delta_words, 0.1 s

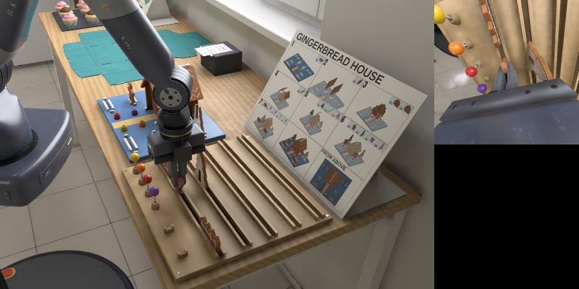R -81 582 713, 0 100 0, 89 0 45, 7. Base. Camera 620, 0 57 83, 100 -1 0

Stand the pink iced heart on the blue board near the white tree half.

R up 17 tipaway 0 close 1
